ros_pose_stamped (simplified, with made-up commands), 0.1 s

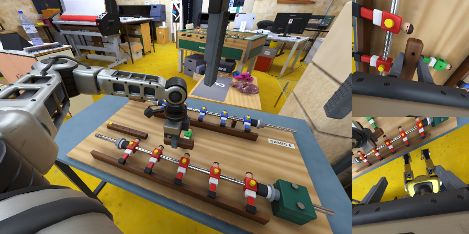R 277 37 417, 0 0 -100, 0 -100 0, 110. L 393 225 98, 0 0 -100, 95 31 0, 29. Base. Head 33 39. Camera 112 46 483, 65 42 -63, 54 -84 0
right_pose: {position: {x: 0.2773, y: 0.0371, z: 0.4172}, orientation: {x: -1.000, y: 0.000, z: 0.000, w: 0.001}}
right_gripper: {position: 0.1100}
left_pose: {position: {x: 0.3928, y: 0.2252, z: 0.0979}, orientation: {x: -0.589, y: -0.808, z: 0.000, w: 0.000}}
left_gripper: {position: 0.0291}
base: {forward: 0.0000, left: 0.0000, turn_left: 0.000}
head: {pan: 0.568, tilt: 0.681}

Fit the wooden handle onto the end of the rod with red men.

right_pose: {position: {x: 0.2769, y: 0.0371, z: 0.4174}, orientation: {x: -1.000, y: 0.000, z: 0.000, w: 0.000}}
left_pose: {position: {x: 0.3807, y: 0.2590, z: 0.1229}, orientation: {x: -0.657, y: -0.754, z: 0.000, w: 0.000}}
left_gripper: {position: 0.0003}
base: {forward: 0.0000, left: -0.0001, turn_left: 0.000}
head: {pan: 0.569, tilt: 0.679}
